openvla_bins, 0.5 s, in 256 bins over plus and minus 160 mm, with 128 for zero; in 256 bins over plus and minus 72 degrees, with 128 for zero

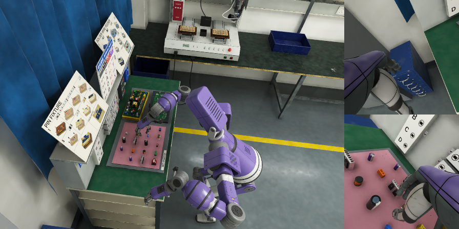R -201 130 1745, -6 67 74, -94 22 -27, 30, tips 15 25 124, 24 69 125, 6 70 125, -10 40 66. L -79 446 1330, -6 67 74, 98 -10 17, 96, tips 15 12 123, 21 -106 124, 4 -106 125, -13 -107 122. Base. Camera 1480, 6 -68 -73

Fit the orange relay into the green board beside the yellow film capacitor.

82 180 99 125 155 157 83 128 128 128 128 129 128 128 128 128 128 128 128 128 128 128 128 128 128 255 128 128 128 128 128 128 128 128 128 128 128 128 128 128 128
